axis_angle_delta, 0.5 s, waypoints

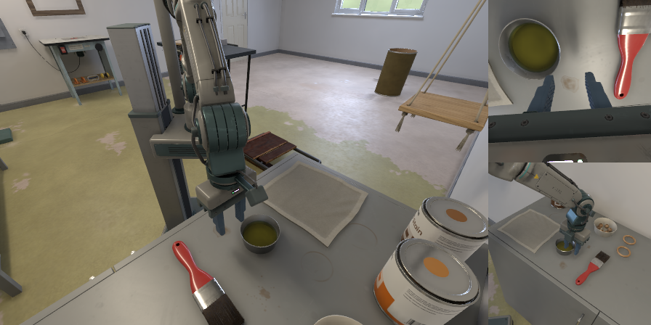R 218 -537 77, 0 0 -100, -73 -69 0, 42. Camera 263 -846 460, -4 81 -59, 100 4 -1

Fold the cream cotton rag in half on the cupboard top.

position: 14.9 12.5 -0.3; rotation: 0.19 0.11 0.98 2.1
